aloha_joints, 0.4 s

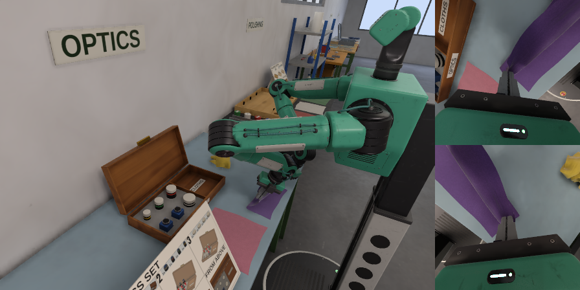R joints 78 10 -138 127 -155 82 -99, 340 -68 66, 46 0 -89, 77 -49 40, 1. L joints 81 23 -136 129 -152 74 -120, 371 122 79, 39 1 -92, -86 -35 -37, 2. Torso joints 777. Base. Camera 155 1039 829, 38 -79 -48, -88 -46 6
[1.422, 0.401, -2.380, 2.257, -2.658, 1.299, -2.089, 0.02, 1.361, 0.169, -2.417, 2.222, -2.699, 1.437, -1.736, 0.01, 0.777, 0.000, 0.000, 0.000]

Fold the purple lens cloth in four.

[1.472, 0.495, -2.251, 2.239, -2.424, 1.207, -2.310, 0.00, 1.483, 0.234, -2.349, 2.241, -2.507, 1.275, -1.858, 0.00, 0.777, 0.000, 0.000, 0.000]
